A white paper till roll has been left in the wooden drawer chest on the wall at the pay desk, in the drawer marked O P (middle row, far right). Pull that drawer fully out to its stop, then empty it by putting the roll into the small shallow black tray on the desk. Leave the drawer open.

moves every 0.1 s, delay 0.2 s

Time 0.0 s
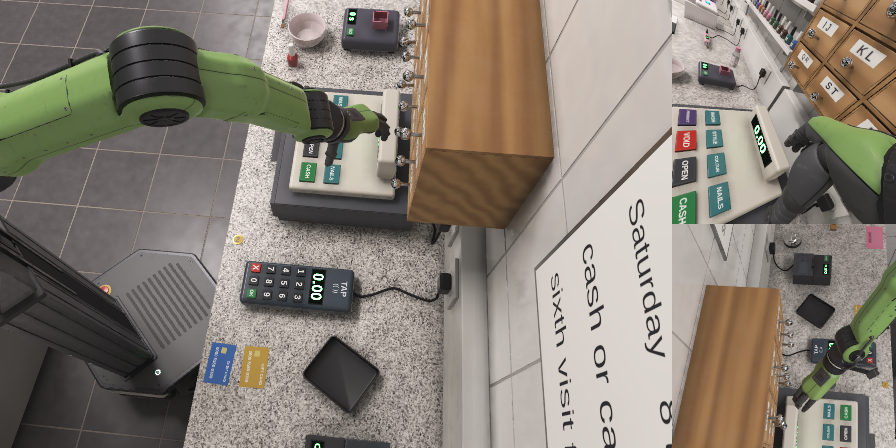C565 R506713393500600500577500564096t515488623i521606624m504606625r487607622e450611347

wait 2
Ri501500500r500489501
Ri502500500m501500500r500458494
Rm502500500r502436467
Rm502500500r503448447
Ri501500500r502476456
Rr501496478
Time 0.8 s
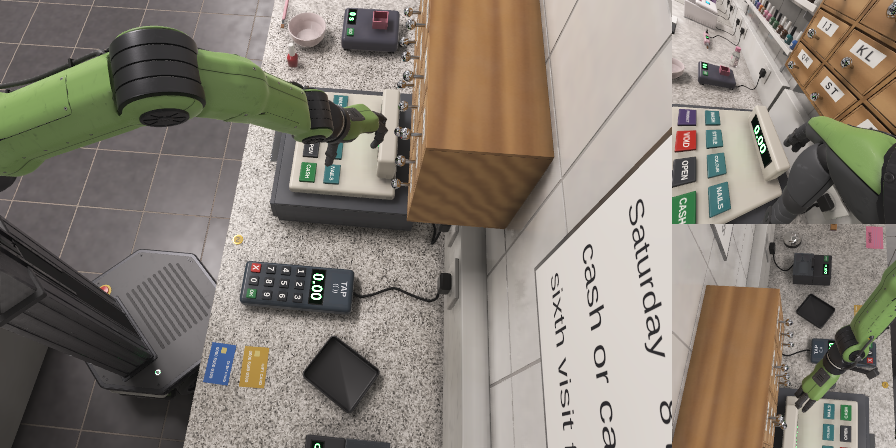C565 R506713393500600500577500564096t515488623i523605624m505606625r488564614e450611347

Rr500499493
Rt500501500i500499500m500499500r500500495
R499499500501500499500t500509501i500488501m500491500r500501496
R499498499502501497500t500511501i500485501m500488500
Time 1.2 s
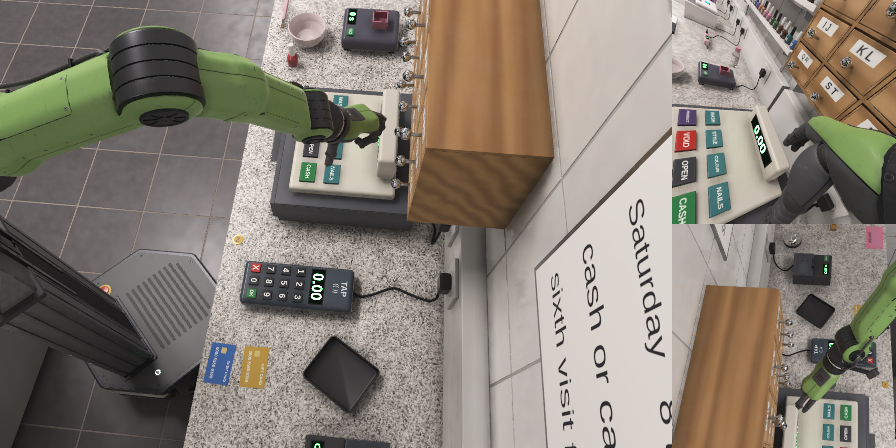C565 R506713393500600500577500564096t515488623i524605624m506606625r490539570e450611347

R498495497503503495500t500515501i500487500m500488500
R497493495504504492500t500512500i500489500m500488500
R496491494505505489500t500513500i500488500m500488500
R496488492506507487500t500513500i500487500m500488500
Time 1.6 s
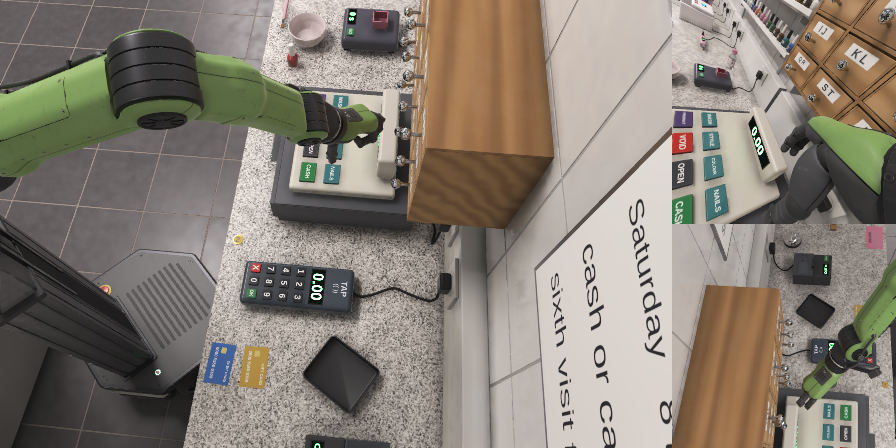C565 R506712393504600502578495562079t515499624i524591625m506595625r490540566e450610345

R496486491506508486500t500513500i500488500m500488500
R496485490506509485500t500511500i500490500m500488500
R497484489505510485500t500509500i500495500m500489500
R498484488505511485500t500502500i500497500m500495500
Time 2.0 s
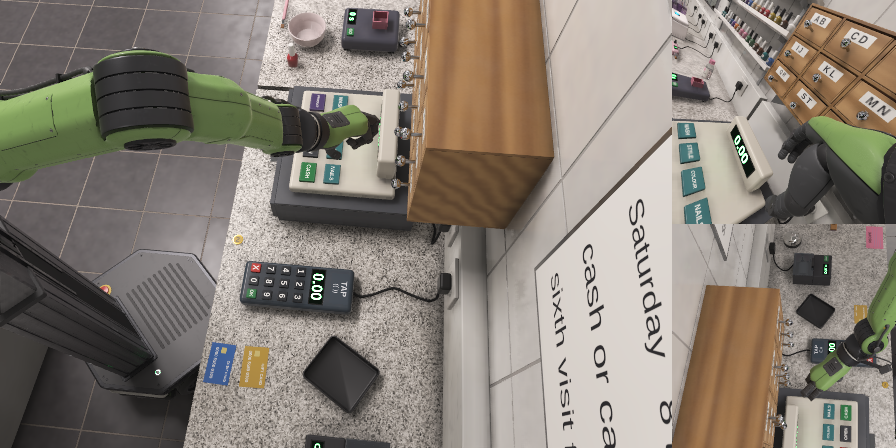C565 R505707390526596510581473552045t515517624i524575625m506578625r490540566e448609334

R499483487504511485500t500503500m500497500
R500483486504511485500t500502499i500497499m500498499
R501482486504511485500t501511498i500494499m500494498r500500498
R501482485504512485500t500503500i500499500m500498500r501500500
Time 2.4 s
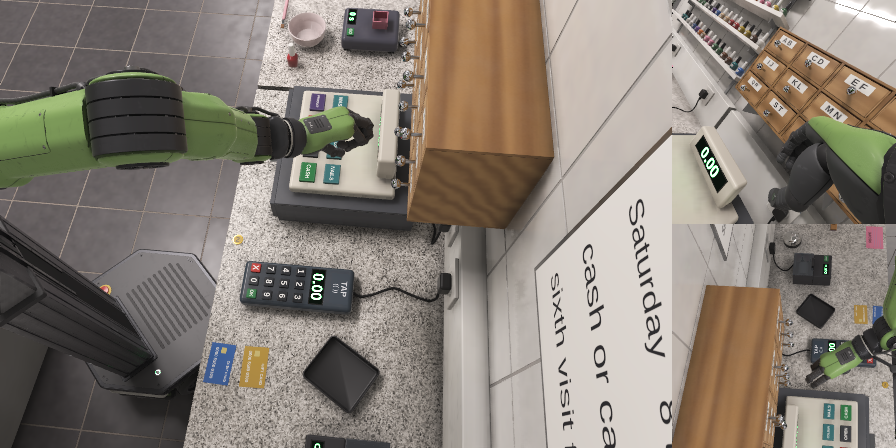C565 R505700385545588511580454538034t515522624i524570625m506571625r490540566e448609330

R502483484504511485500t500507499i500497500m500497500r500500498
R502482483504511485500t499495501i500503501m500503501r500500501
R502482483504511484500
R502482482504511484500
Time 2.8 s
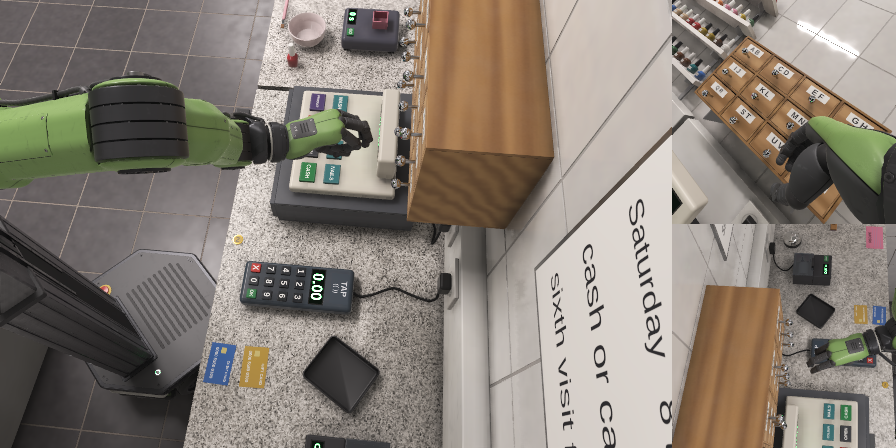C565 R506691378567574507572433520023t515529623i524567625m506567625r490540565e449611330

R502482482504510484500
R502483482504509485500
R502485484504508486500
R502487486503507488500
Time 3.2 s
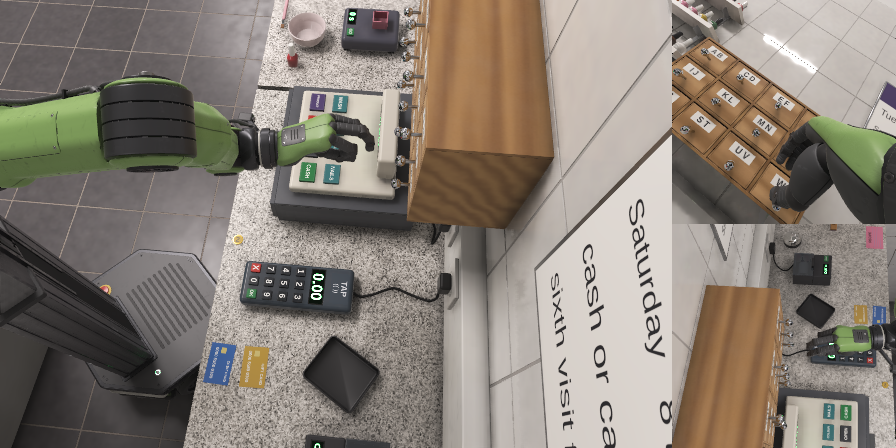C565 R508684371581559500558419507030t515524624i524569626m506570625r490540566e450613332

R501490489502505491500
R500493492502504494500
R500496495501502496500
hold
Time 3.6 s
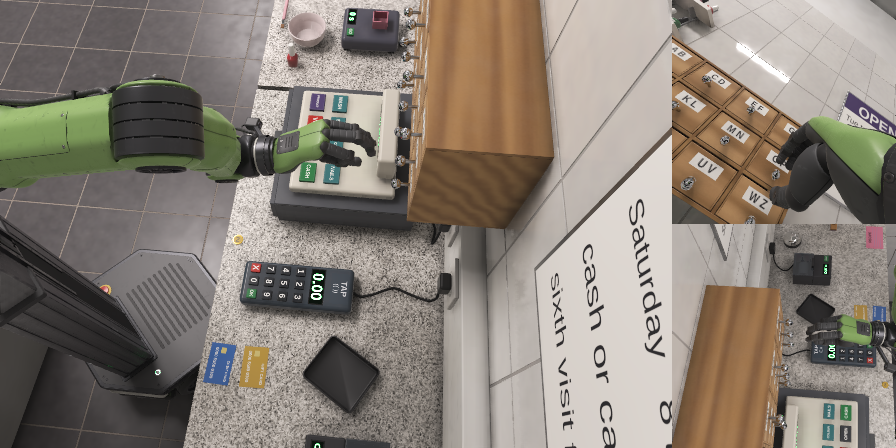C565 R509677364590543494543410498030t515524624i524569626m506570625r490540566e451616333

hold
hold
R505500500
R510501499
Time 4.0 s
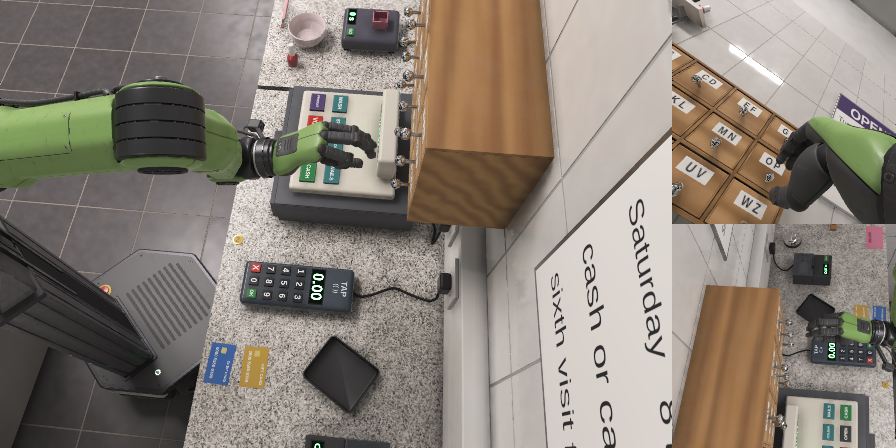C565 R509676363591541493541409497030t515524624i524569626m506570625r490540566e451616333

R516502498
R519503499
R520503499500500500500
R519503499
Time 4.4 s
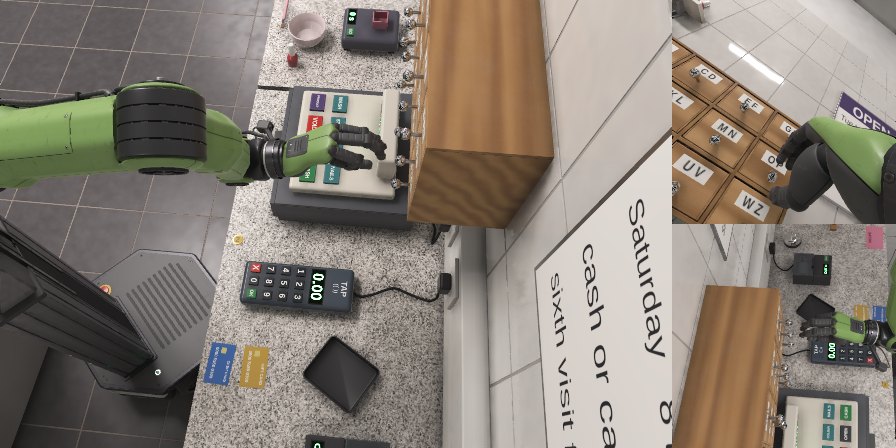C565 R514677363591541493541409496030t515524624i524569626m506570625r490540566e452617334

R516502499
R513501499t500505500i500495500m500496500
R509500499t500512500i500488500m500488500
R506500499t500509500i500491500m500491500
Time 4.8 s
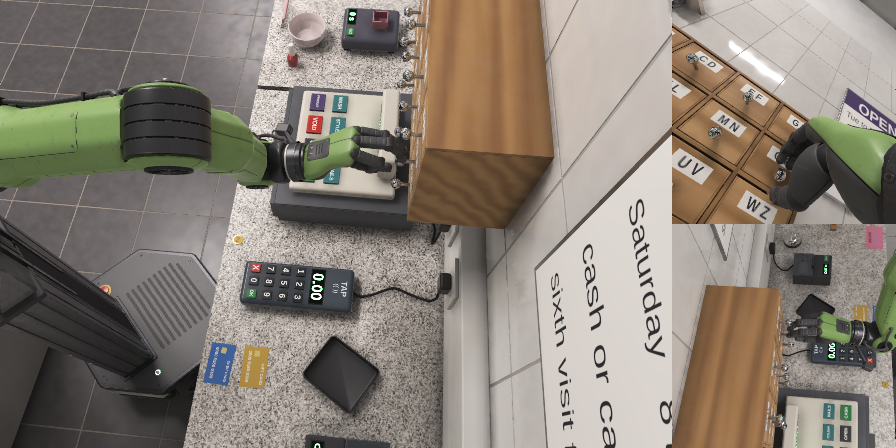C565 R522678362591541493541409497029t515525624i524569626m506569625r490540566e452618335

R504500500t501509498i499495498m500496498r500500499
R502500500t500499500i500497500m500497500r500500501
R502500500t501509497i499494498m500495498r500500499
Rt502521493i499488497m500490497r500500497
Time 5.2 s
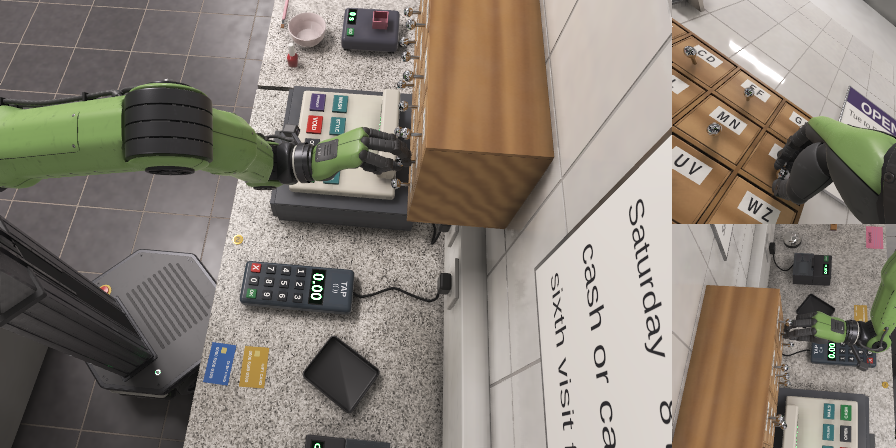C565 R524678362591541493541409496012t515533624i523559625m506561624r490540565e453619335

Rt504532486i497484494m499486493
Rt504529487i497486494r500500497
R498497501t503525489m500491496r500500497
R494494501t502518493i499491496m501500501
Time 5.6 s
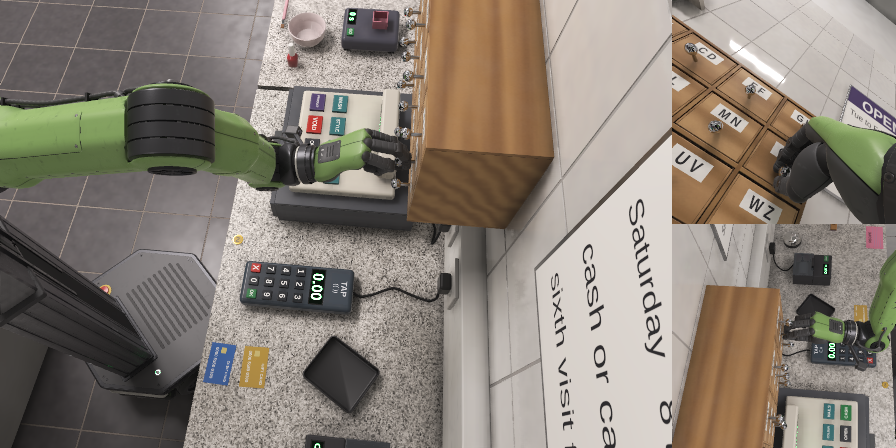C565 R525679362591541493541409497000t515539623i523554624m505552622r490540563e453619335

R489494501t501514495i500494498m501503502r500500497
R486494501t500510496i500497499m500504502r500501497
R483494502t499506498i500499500m500506503
R479495502t499504498i500501500m500506503r500501498
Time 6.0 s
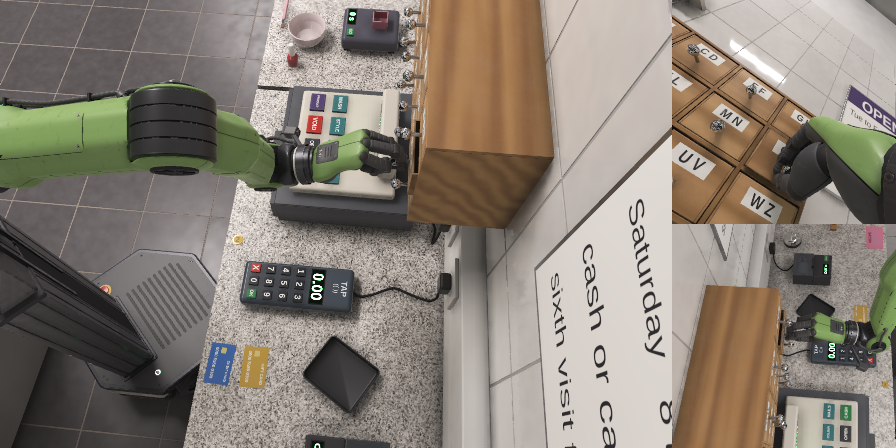C565 R524680362591541493541409497000t516540623i523551624m506550622r490540560e453619335

R475496502t499502499i500502501m501506503r500501498
R472497503t498502499i500503501r500501499
R472498503500499500500t500502500m500501500r500500501
R472499503t501504499i500500499r500500502
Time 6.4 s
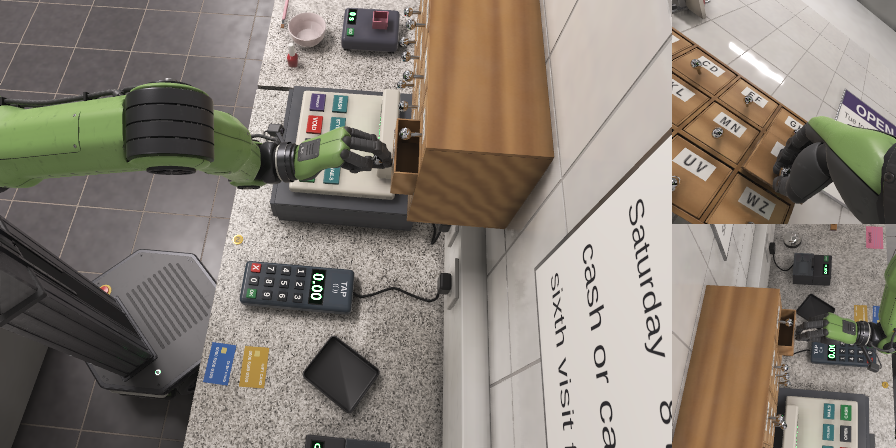C565 R516679363591541493540409497004t515535624i523553624m506556625r490542557e452618335

R473499503499499502500t501506499
R474499503498499503500t501507498i500497499m500498499
R476499502498499505500t501510497i499496499m500497499
R478499502497499506500t501512497i499495499m500496499r500501499
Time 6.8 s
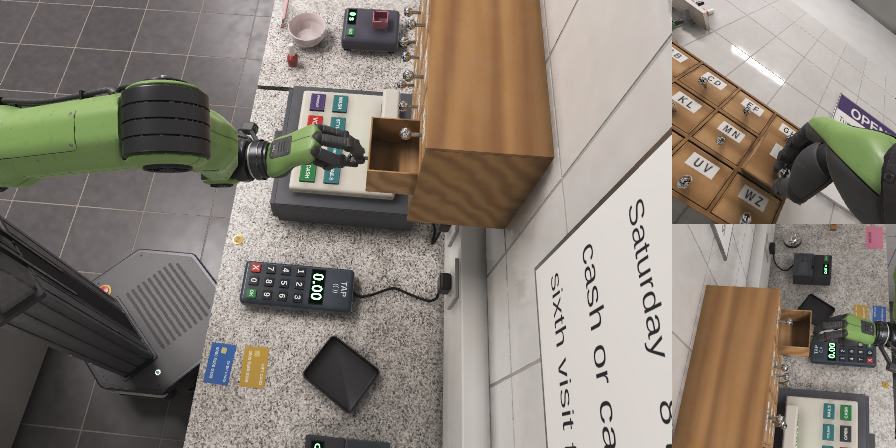C565 R505678364591542494542409498007t515534624i523555624m506557625r490542558e452617335

R481498502497499505500t501511497m500497499r500501498
R484498502497499504500t501510497
R487498501498499504500t500508497i499497499m500499499
R489499501498499503500t500506498i500498499m500501500
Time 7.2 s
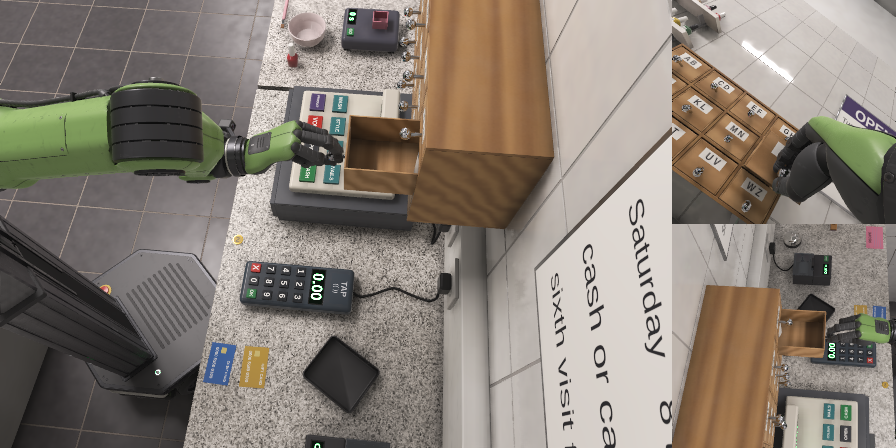C565 R496679365587549494549413503005t515535624i524555625m506555624r490543557e450614332

R491499501498499502500t500504499i500499500r500499501
R493498501m500501501r500499503
R495498501i499497499
R495499501500500501500t499504499i499497499r500499502
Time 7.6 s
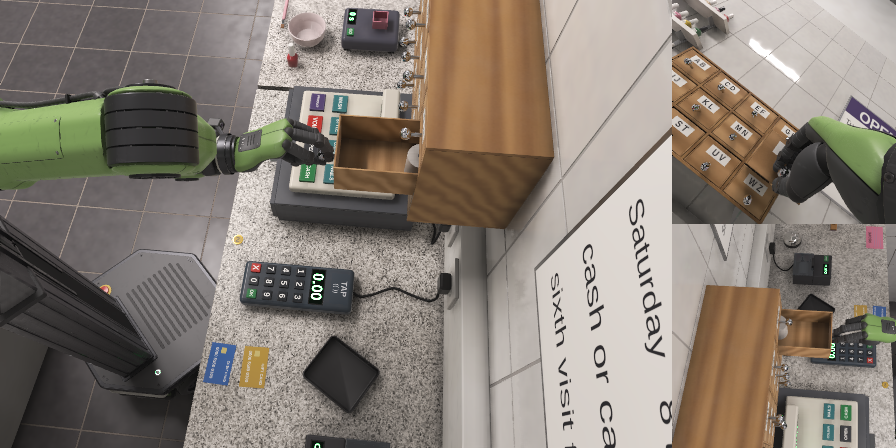C565 R493679365586551493552415505007t515535624i524556625m506557625r490543557e450614330

Rt499503499r500499502
Rt500502499i499497499r500499502
Ri499497499m500499499r500500502
Rt500501500r500500502
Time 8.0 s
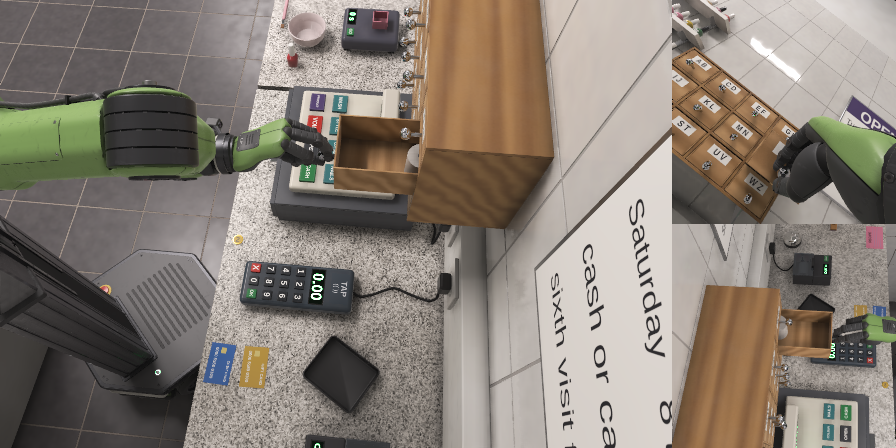C565 R492679365585552494552415506008t515535624i524557626m506558626r490541560e450613330

Ri500498499
R498499500t500501500i500499500m500499500r500499500
R499499500t500499500i500501500m500501500r500500499
Rt500498500i500502500m500502500
Rt500497500i500503500m500503500
R496499500t500496500i500504500m500504500
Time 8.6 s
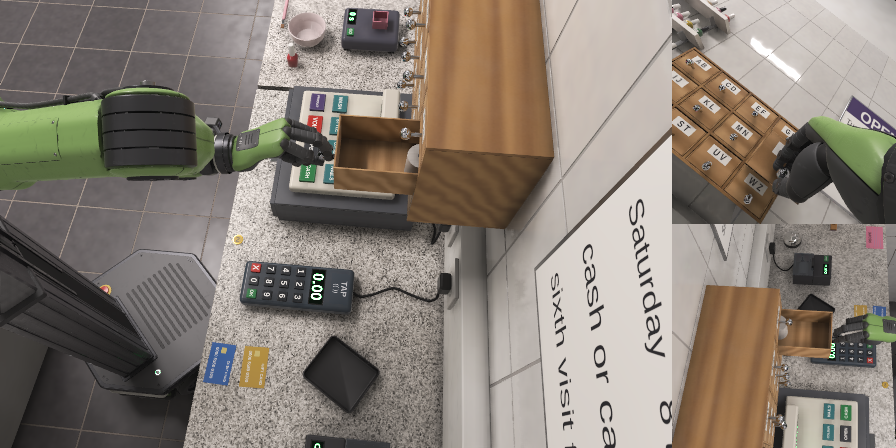C565 R492678365585552493552415506011t514533625i524559626m506560626r490541562e450613330

R492496500499500501500t500489500i499512500m500511500r500499502
R492490496497501501500t501482499i499518499m500518499r500499503
R496484490496503500500t501486499m500515499r500499504
R503477487495505500500t501492500
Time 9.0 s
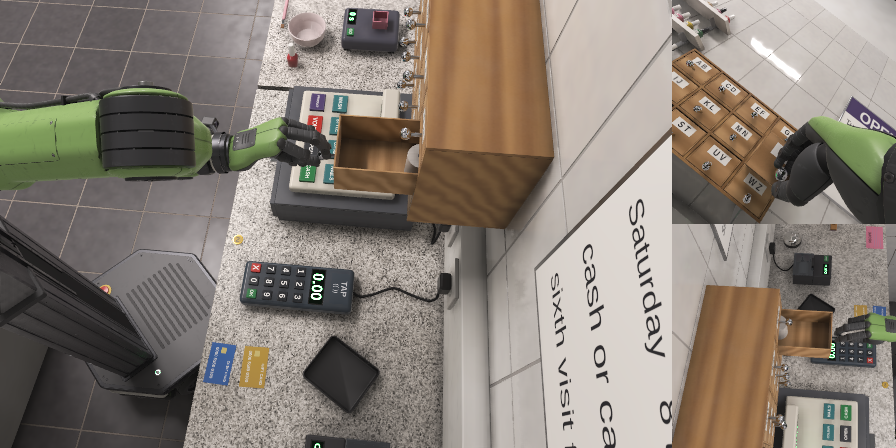C565 R490677365585553493553416507026t514526625i524567626m506568626r490540562e449612327

R508472487493505500500
R509475488493503502500
R507481490494501504500
R505487491495500506500
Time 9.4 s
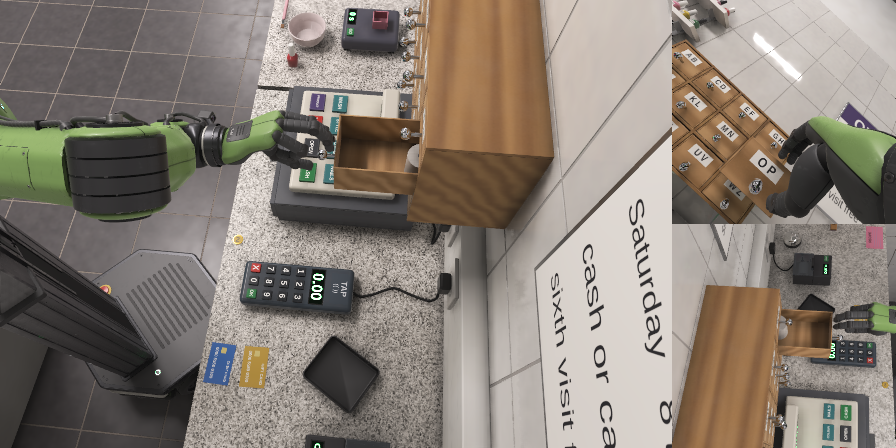C565 R492667359584552483554416510050t515515624i523579625m506580625r490540566e442612310

R504491493495499506500
R503494495495498505500
R502496497495498504500
R502497498496499503500
